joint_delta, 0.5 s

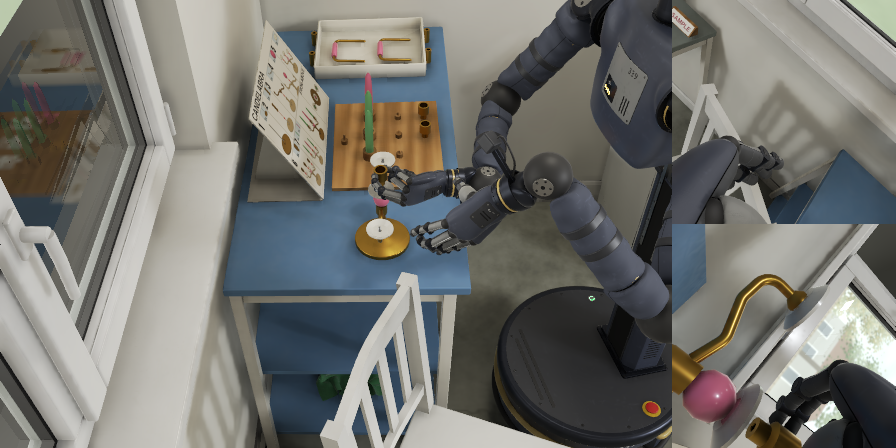R joints 31 15 -68 96 -59 -77 -7, 584 -86 209, 67 -73 10, 74 67 0, 25, tips 14 26 124, 23 66 125, 6 66 125, -10 43 56, -22 42 50. L joints 44 47 -14 118 63 -90 102, 552 219 394, 25 -80 -55, -75 -52 42, 96, tips 15 12 123, 21 -106 124, 4 -106 125, -13 -107 122, -28 -104 102. Torso joints 769. Base. Camera 843 1122 1332, -9 -69 -72, -98 18 -6

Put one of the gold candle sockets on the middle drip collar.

R495499497487485503524486t500511497i500495499m500495498r500499500l501499501 B500500500
